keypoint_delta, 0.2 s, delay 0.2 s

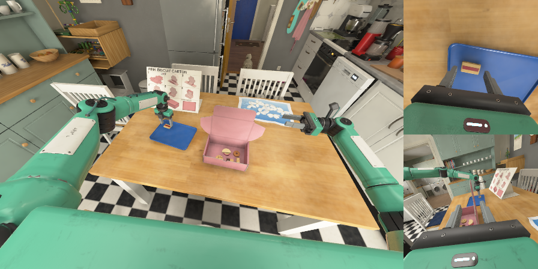R 392 423 458, -97 0 24, 24 6 97, 45. L -243 649 671, 0 100 0, 93 0 -38, 65. Base. Head 6 49. Camera 689, 0 75 66, 100 0 0

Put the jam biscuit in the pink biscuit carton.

R500500500 L501521499499500501499500501 B500500500 E499500
